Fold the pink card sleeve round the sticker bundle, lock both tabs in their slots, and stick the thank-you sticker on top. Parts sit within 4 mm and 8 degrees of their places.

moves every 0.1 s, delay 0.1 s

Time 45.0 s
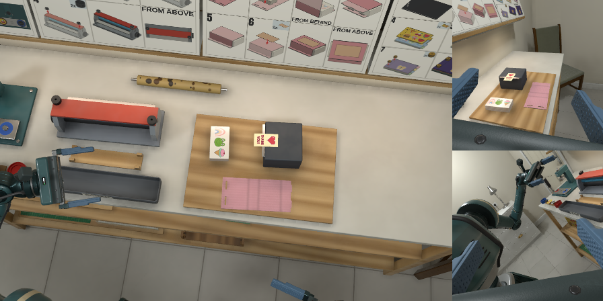C570 R522788267410507542541544580110e547841202 L426796342598507517515528405110e338839285

hold
B501499502
B504495507
B508489514
B513483520
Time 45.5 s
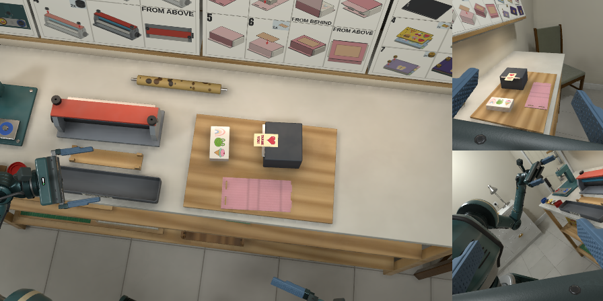C570 R523788269409507541540544581110e550841205 L426796343598507519517528405110e339839283

B517478527
B520474532
B523470537
B526467541
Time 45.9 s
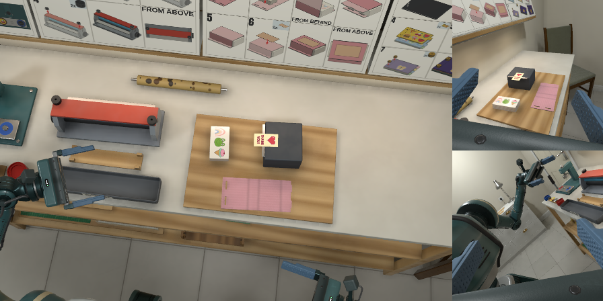C570 R531788279406507532532544584110e563841218 L428796344596507528525528407110e347839277

B528465544
B529465546
B529464546
B529464547
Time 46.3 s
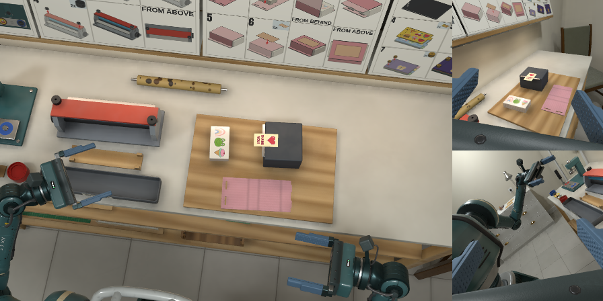C570 R541788296402507520521544588110e581841239 L430796346591507540537528411110e358839269

B528465544
B526467542
B524470538
B521473534
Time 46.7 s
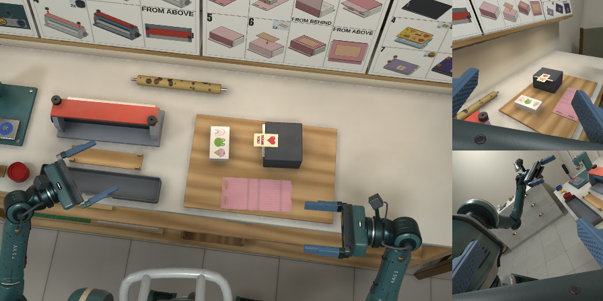C570 R548788312401507507510544589110e594841261 L432796349586507551548528417110e370839263

B518477529
B514482523
B510487516
B505493509
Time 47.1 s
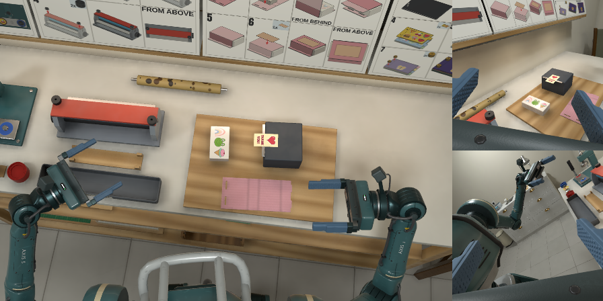C570 R551788322400507500504544590110e601841274 L432796350582507557553528420110e377839261

hold
hold
hold
hold
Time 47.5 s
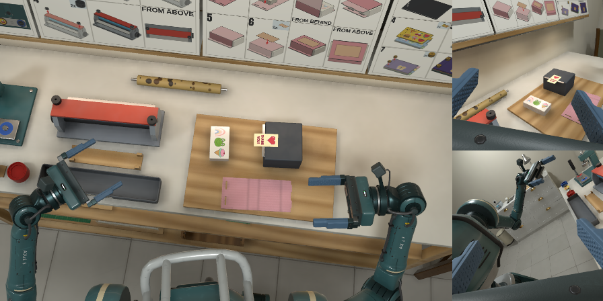C570 R551788323400507500503544590110e601841275 L432796350582507557554528420110e377839260

hold
R499516505502498493500 L513510516496495501490
R497531510504497485500 L525520533491489501480
R497539514505497482500 L532525540490486501500e490483523
R498539513505497481500e515485498 L531525540490486501500e498490532
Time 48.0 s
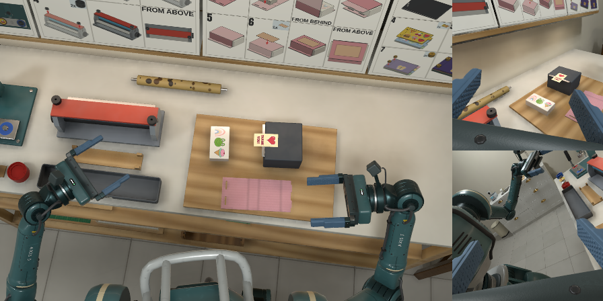C570 R550796325402520498506540592110e603840276 L439801359576513564561522424095e374835266

R498539512504496481500e519481496 L531525538490486501500e511502539
R499539513504496482500e518479497 L532526537489486501500e526514543
R499539513505497482500e511485501 L534527535489486501500e539523543
R499538513505497482500e509485503 L535528532489486502500
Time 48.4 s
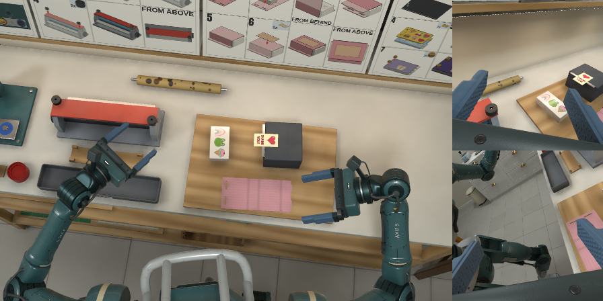C570 R550813331411545494510532594110e609832275 L452812375562524575575513435090e383839283

R499537513505497482500e508485505 L538529527489486502500
R499537514505497481500e504488508 L540531521489486501500
R499538513505497481500 L542532513490486501500
R499536513505497483500 L542530505490487502500e548514517
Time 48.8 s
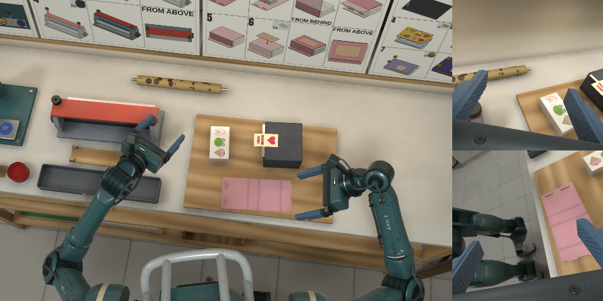C570 R549828336427568494512522597110e611828278 L468824385546537581586505449090e405848294

R500527510503497487500 L536521499493490501500e506485526
R500517506502498491500 L525513495495494501500e467453536
R500511505502499493500 L512512495496495501500e455433539
R500511504502499494500 L509513495496495500500e470433536
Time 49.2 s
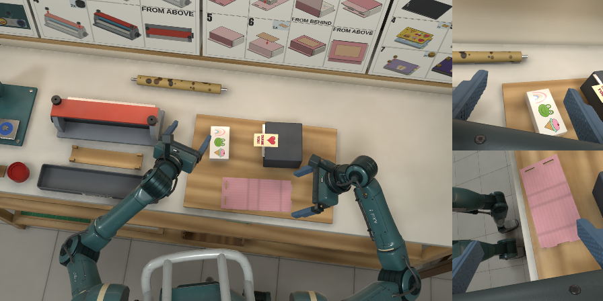C570 R549839340440580494512516598110e609828282 L481832385534545582592503460090e400833308

R501512504502499495500 L508513496496495500500e486444529
R500513504502499494500 L510513496495495500500e501461523
R500519508503499490500 L519518490493493501500e519475523
R500529511504497485500 L531526482491490502500e538491524
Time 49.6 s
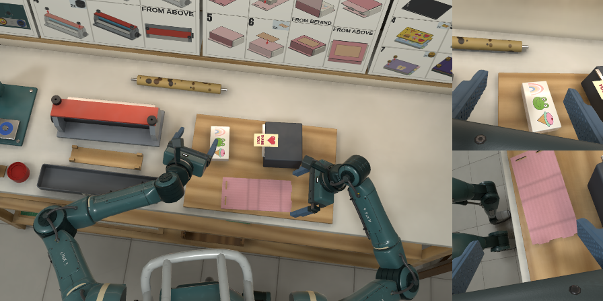C570 R549844342447585496512512599110e608828283 L486838383527550582595501468090e400816319

R501536512504497483500 L535533481490487502500e549504521
R501537511504497482500 L533539484489486501500e551505517
R502533508505497482500 L520536492489487501500e540498513
R503528504505496482500 L507530500490487501500e528493509
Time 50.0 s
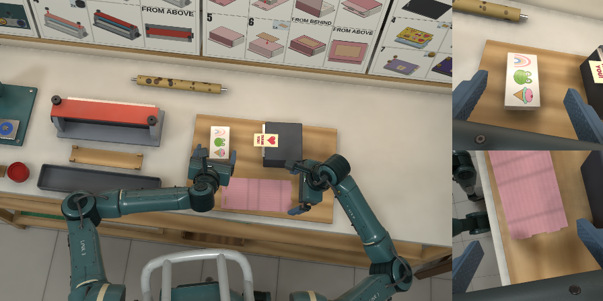C570 R550859346470595498509505599110e604830288 L499852376512562578599499485090e420817326

R503518502504497488500 L499519503493491501500e516495505
R501507501502499495500
hold
L501499500499500500500
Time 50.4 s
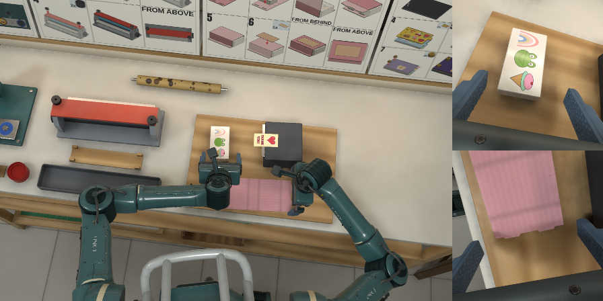C570 R551865347484599502506499600110e603831288 L499859377503568573600500496090e423815327

hold
L500500500
L500501500500500500490
R500508500 L497510505e500495502
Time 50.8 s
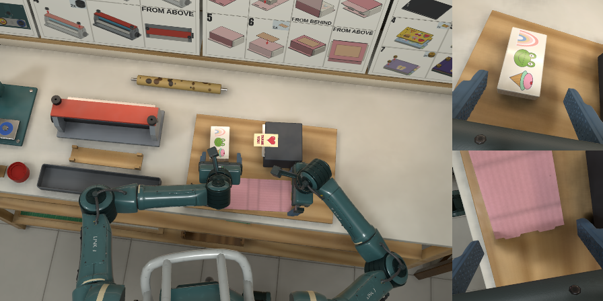C570 R551865347484599502506499600110e603831288 L499858377503568573600500496090e424815327

R500518501499500499494 L495520512500499500480e500495502
R500522501 L494524513e501501500
R499517501 L498522509e503507498
R500510500 L500515504
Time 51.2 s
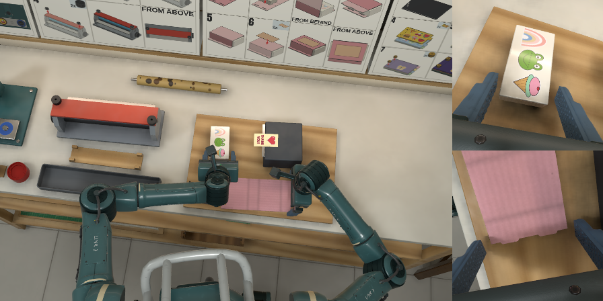C570 R551872347485599501506500600104e602833287 L498866381502569573600500497068e424815327

hold
hold
R500502499500500500487 L500500500500500500482
hold
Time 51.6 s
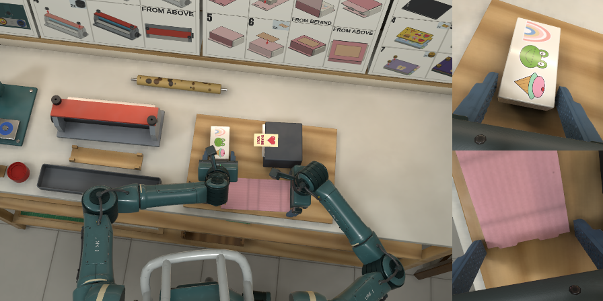C570 R551873347485599500506501600104e602833287 L498869381502568573600500497067e425816327

hold
hold
R499501500 L499499500
R498499495501505500500 L498491498
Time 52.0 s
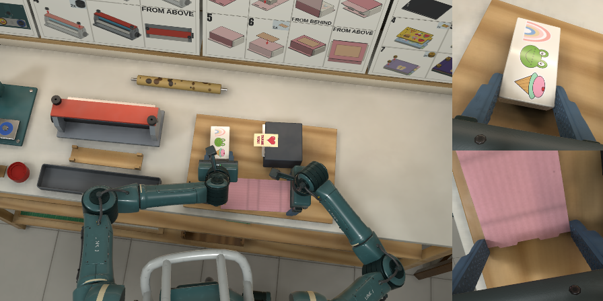C570 R551873347485599500506501600095e602833287 L498869381502568573600500497057e425816327

R495496487501513500500 L497481495
R493495482500517501500 L497480490501506500500
R492497481500518501500 L496487485501514500500
R490499481500518500500 L495495482500518500500
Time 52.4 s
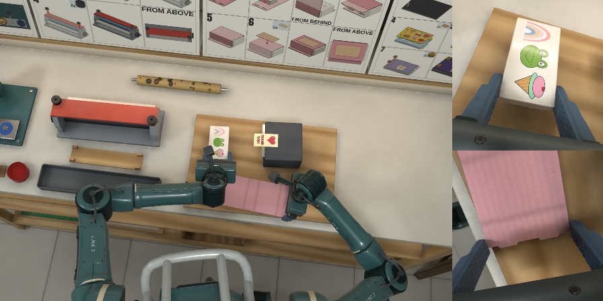C570 R548872341485599504528500596095e604835283 L496862377509568573599500488057e418813327

R488500482500518500500 L496497481500518500500
R487500483500518500500 L496498481500518500500
R485500483499518500500 L495499481500519500500e472489492
R483500484499518500500 L494499480500519499500
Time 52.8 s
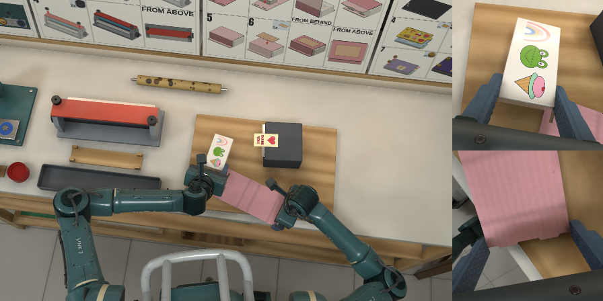C570 R543871333487599508552500586095e602838280 L494861369528568568592500462057e406810324

R483500485500518501500 L495498480500518499500
R481500486500518501500e493505503 L495499480500518500500
R480500487500517500500e494501508 L496499481500518500500
R479499489500517500500e491501512 L496499484500519500500
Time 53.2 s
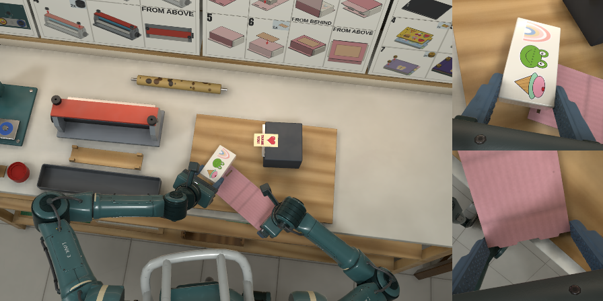C570 R535871328489599512572500569095e599840281 L492861361545568558579500439057e396805320

R478500490499518500500e489503513 L498500488500519500500
R477503491499518500500e486504514 L498501487500518499500
R476505492500518500500e484504513 L496503484500518499500
R483505494500512501500e489503509 L496508484500518500500
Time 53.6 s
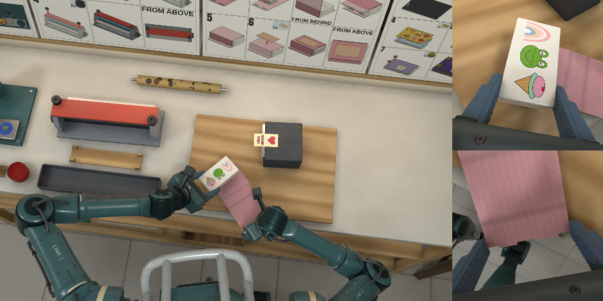C570 R525873324493599514587500549095e593842286 L491862355559568544560500420057e389800317

R493502498e496501504 L498513489500518500500
L499511495500512500500
R500500500500500500500
L500501499500501500500
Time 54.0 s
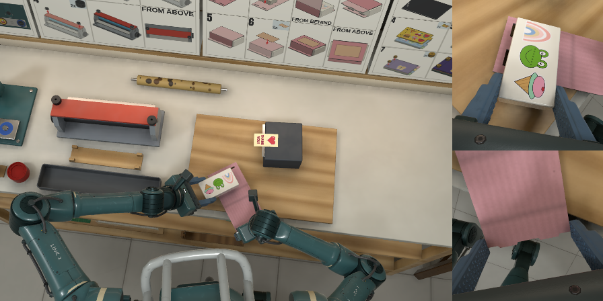C570 R523873323492599514589501545095e592842287 L490866352565568533545500411057e389795317

R500500500
hold
hold
L500504501
R500499500 L500509502
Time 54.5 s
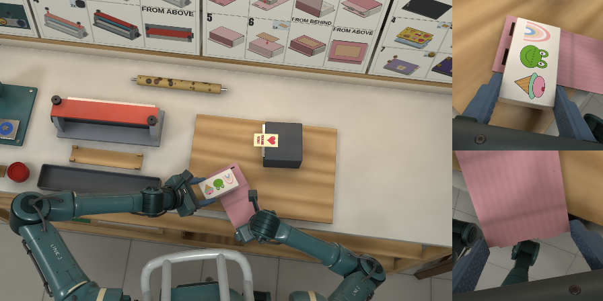C570 R523873323493599514589500545095e592842287 L490866352565568533545500410057e390796318

R499484503e502488514 L500508502
R497465507e503472531 L500504500
R493453514e500460542
R489452520e495454544
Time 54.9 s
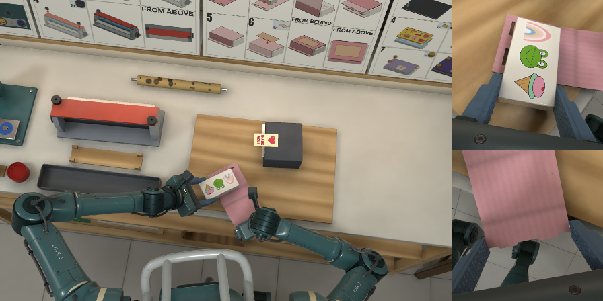C570 R523864325493599514590500544095e593833298 L491868353566568533545501411057e390798317

R485457527e492452541
R483463532e489451537
R480471537497499498500e482451535
R479479541493499496500e472452533
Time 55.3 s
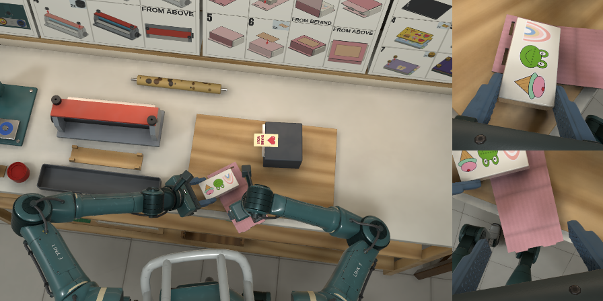C570 R517849335493599514589500545091e590818310 L491868353566568533545501411057e390798317

R478488543490500495500e465463528
R479498541490500496500e462473522
R480508539491500496500e461482517
R482515537491500495500
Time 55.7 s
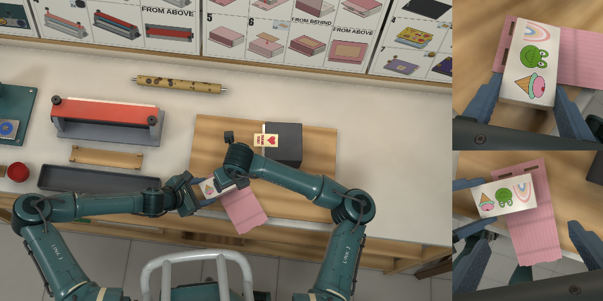C570 R508843355500600499589500545091e572800324 L491868353566568533545501410057e390798317

R484523532491500495500
R485529528491500495500
R489533522493500496500
R492532516494500497500
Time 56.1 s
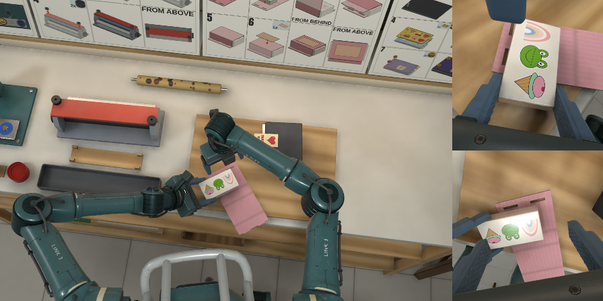C570 R501853368507599486589500545091e553801327 L490868353566568533545501410057e390798317

R495529511496500498500
R496524506
R499516503
hold
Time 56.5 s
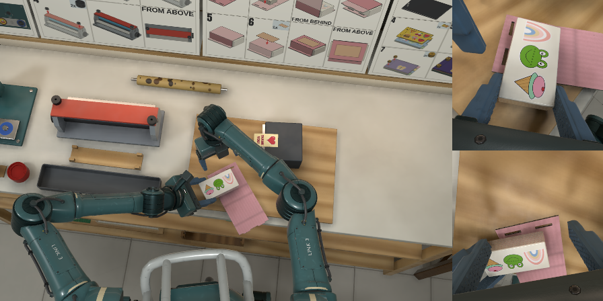C570 R499864372509598481589501545091e544804327 L490868353566568533544501410057e390798317

hold
hold
R501491497
R503483492501500500510
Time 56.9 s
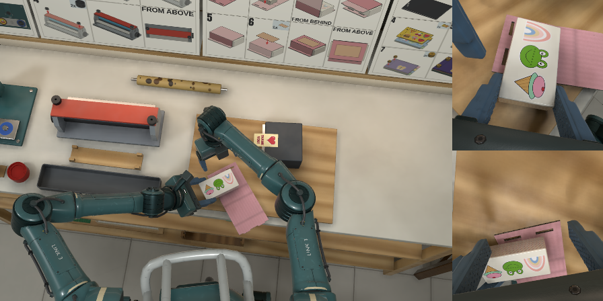C570 R499863371509598481589500545091e545803327 L490868353566568533544501410057e390798317

R509483482503500501500
R515491472504500502500
R520495464505500503509
R521497459506500504500
